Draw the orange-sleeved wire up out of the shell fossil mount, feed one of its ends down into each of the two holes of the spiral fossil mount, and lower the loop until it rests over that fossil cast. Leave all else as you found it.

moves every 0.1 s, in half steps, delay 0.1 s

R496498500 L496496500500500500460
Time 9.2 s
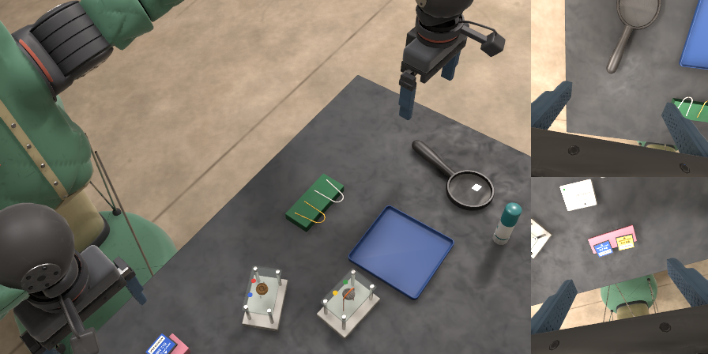C553 R432672319500600500429500429110e322637258 L553682422500600500429500429110e501646536

L494496495500502500460
L489498487500508500460
L481502470500516500460
L471504450500526500472
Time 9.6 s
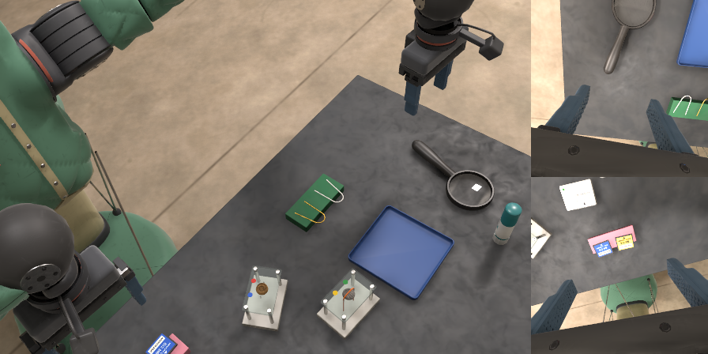C553 R431672319500600500429500429110e322637258 L552682420500600500427500432070e501646535

L465504436500534500500
L461506431500536500500e518472446
L460508429500538500500
L460504429498538498500
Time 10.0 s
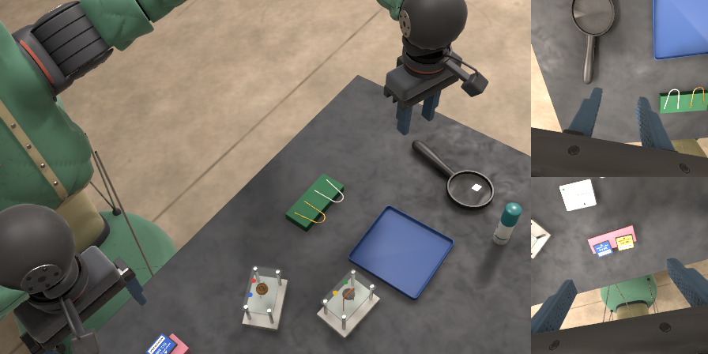C553 R432672319500600500429500429110e322637258 L545684407500600501413500451042e504642527

L461506431498538500500
L461506431500538500500e520482434
L462508429500538500500e518478432
L460506427500538500500e516478429
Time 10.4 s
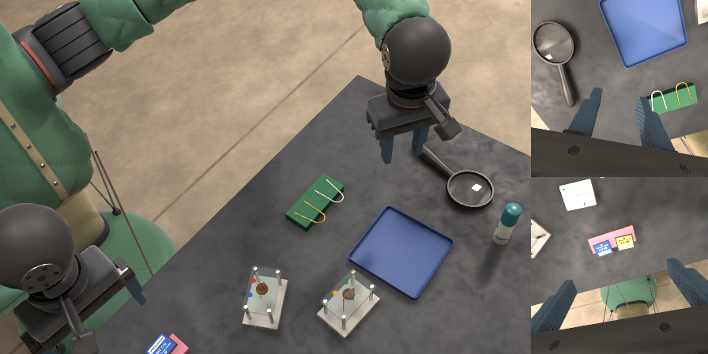C553 R432672319500600500429500429110e322637258 L538686392500600500403500478042e507638516

L460506429498536500500e516486429
L460506429498538500500e514486427
R498496502 L459508431500538500500
L460508429500538500500
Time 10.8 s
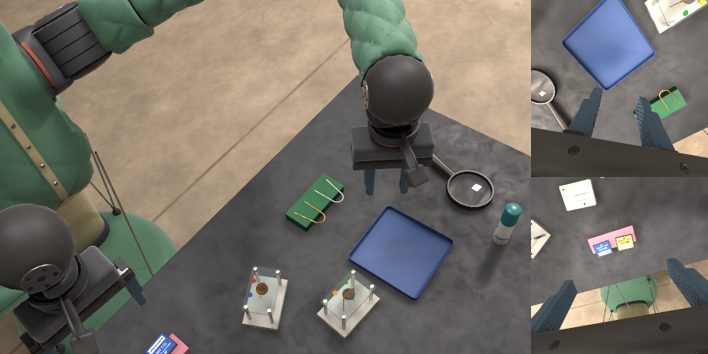C553 R431672319500600500429500429110e323637258 L530688377500600500400500505042e510634504

L461506431498538500500
L461506431498538500500e511494423
L461506431500536500500e507490420
L460506429500538500500e507496418
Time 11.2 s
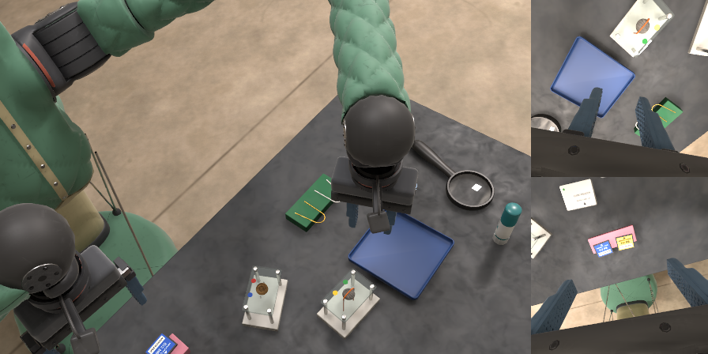C553 R432672319500600500429500429110e323637259 L522690362500600500405500532042e512632490

L460508429500538500500e507504420
L463510431498536500500e505504422
L468522444498534500500
L478534463500532500500
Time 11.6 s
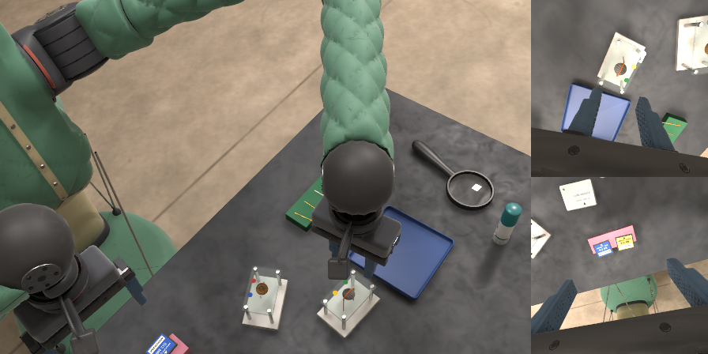C553 R432672319500600500429500429110e323637259 L515693347500600500418500557042e512630476

L486538480500526500500
L493534491498518500500
L496522498498510500500
hold
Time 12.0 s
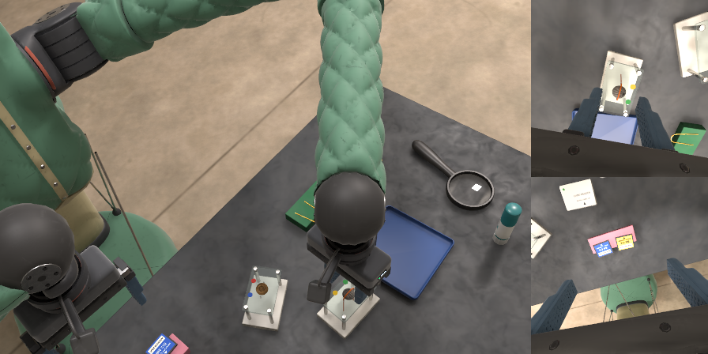C553 R432672319500600500429500429110e323637259 L513701343499600500428500570042e514634470

hold
hold
hold
L496496502
L496494502
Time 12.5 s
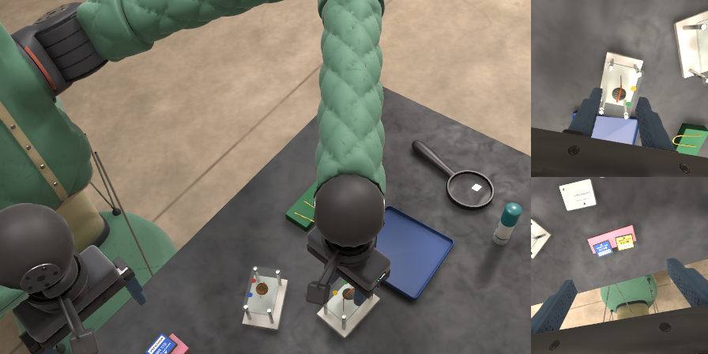C553 R431672319500600500429500429110e323637259 L512702343499600500429500570042e514635470

L496492502
hold
hold
hold
L498502500500502498471e500500484
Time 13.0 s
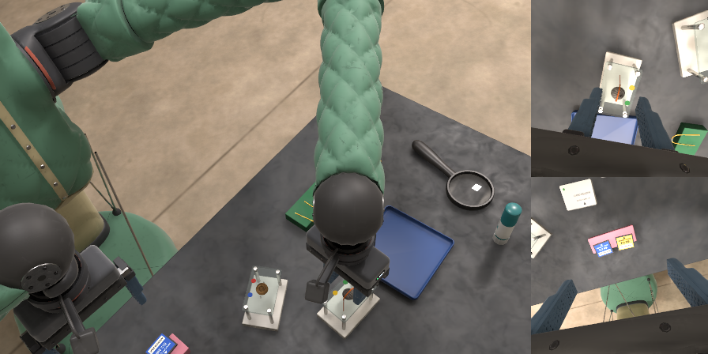C553 R432672319500600500429500429110e323637259 L512701343499600499429500570042e514635470

L498508500
L498518502500500500500
L500526502
L500522500
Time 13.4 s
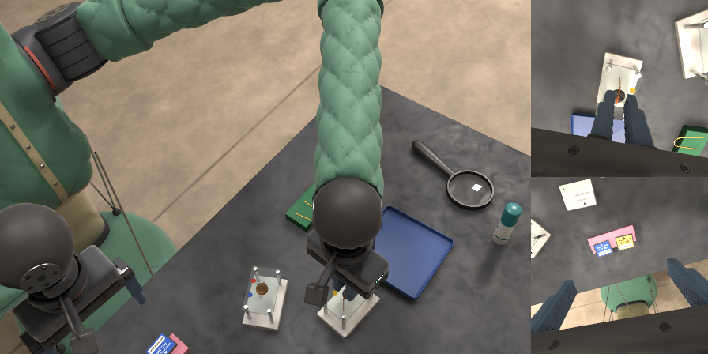C553 R431672319500600500429500429110e323637259 L512704344500600500429500571013e514635470

L498512500
L498504502
L498500502
hold
